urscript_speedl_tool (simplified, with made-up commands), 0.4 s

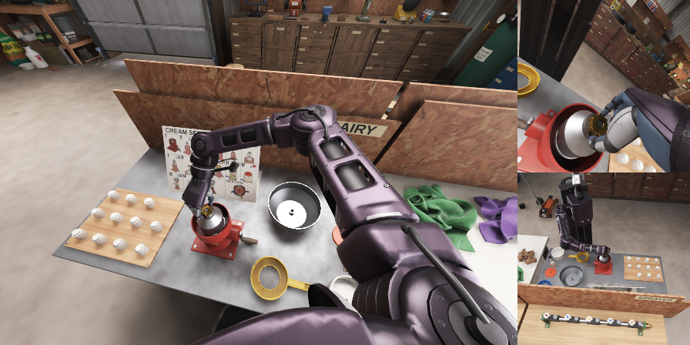R -160 472 248, 0 100 0, -39 0 -92, 24, tips 13 13 104, 13 64 105, 5 36 62, -8 34 55, -18 33 50. Base. Head -18 50. Camera 683, 0 77 64, 100 0 0

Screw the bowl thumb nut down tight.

speedl(in_tool([0.000, 0.000, 0.000, 0.00, 0.00, 0.03]), a=5)
rq_move(179)
set_thumb([0.001, 0.007, 0.003])
set_index([0.000, -0.008, 0.003])
set_middle([0.000, 0.000, 0.004])
set_ring([0.000, -0.001, 0.003])
set_little([0.000, 0.000, 0.000])
set_base([0.000, 0.000, 0.000])
set_head([0.00, 0.00])
